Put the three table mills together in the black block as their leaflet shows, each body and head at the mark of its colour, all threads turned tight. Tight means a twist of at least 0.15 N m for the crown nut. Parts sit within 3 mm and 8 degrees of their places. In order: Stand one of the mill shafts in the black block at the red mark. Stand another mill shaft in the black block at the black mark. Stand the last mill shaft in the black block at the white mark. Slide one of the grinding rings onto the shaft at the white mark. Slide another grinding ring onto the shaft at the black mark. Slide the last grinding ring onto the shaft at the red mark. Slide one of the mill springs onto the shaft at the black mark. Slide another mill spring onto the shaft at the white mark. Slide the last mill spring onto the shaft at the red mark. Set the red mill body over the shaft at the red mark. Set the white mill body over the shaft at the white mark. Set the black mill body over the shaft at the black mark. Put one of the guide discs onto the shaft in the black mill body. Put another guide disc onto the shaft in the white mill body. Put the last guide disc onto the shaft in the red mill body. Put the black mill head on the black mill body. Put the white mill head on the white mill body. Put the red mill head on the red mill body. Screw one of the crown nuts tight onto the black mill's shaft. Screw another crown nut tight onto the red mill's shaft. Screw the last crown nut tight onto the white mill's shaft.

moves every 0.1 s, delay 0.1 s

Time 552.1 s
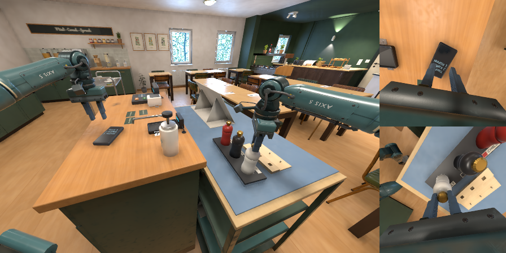C531 R562573340500600500541500591024e604526279 L404558368500600500402500480034e393520296

R500500500501556500500
R500500501501556500500e499493499
R500500501501557500500
R500500500501557499500
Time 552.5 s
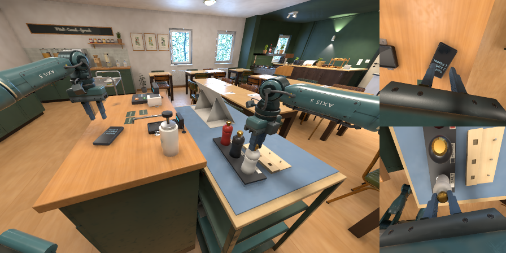C531 R561573340499600499595501531024e604524278 L404558368500600500402500480034e393520296

R500500500501556499500
R501500500501556499500
R501500500501556500500
R501500500500556500500
